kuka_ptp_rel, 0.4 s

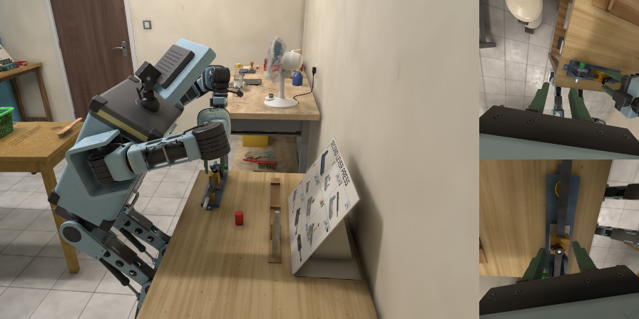R joints 138 4 -95 111 -77 81 -2, 353 55 92, 0 0 -100, -96 -29 0, 51. L joints 140 70 -76 131 -60 98 -114, 354 268 209, 0 -19 -98, 0 -98 19, 39. Torso joints 323. Base. Camera 569 -1184 732, -8 90 -43, 100 9 -1

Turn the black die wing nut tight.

R: PTP_REL {A1 -3.77, A2 0.21, A3 2.71, A4 0.04, A5 -2.78, A6 3.32, A7 -47.80}
L: PTP_REL {A1 -0.28, A2 0.11, A3 -0.18, A4 0.15, A5 -0.26, A6 -0.23, A7 -0.09}
SET_torso({t1 2.1})
